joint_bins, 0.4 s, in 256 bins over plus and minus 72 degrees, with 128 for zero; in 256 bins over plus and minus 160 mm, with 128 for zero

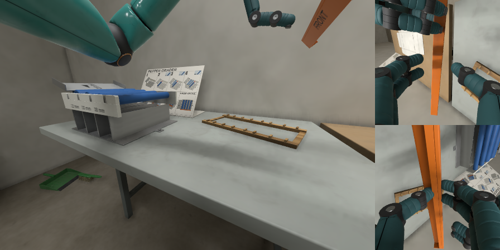R joints 101 54 -28 128 92 -85 10, 412 7 1031, 21 64 -74, 0 76 66, 8, tips 0 -13 145, 12 12 146, -12 12 146. L joints 95 58 -23 107 110 -84 -18, 477 40 1049, 0 -75 -67, 2 67 -75, 40, tips 0 29 146, 12 -28 147, -12 -28 147. Torso joints 352. Base. Head 34 17. Camera 168 53 918, 79 54 -30, 56 -83 0

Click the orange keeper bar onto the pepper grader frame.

128 128 128 128 128 128 128 0 128 128 128 128 127 127 128 128 128 127 126 127 129 126 130 129 81 128 128 128 128 128 128 128 128 128 128 128 128 128 128 128
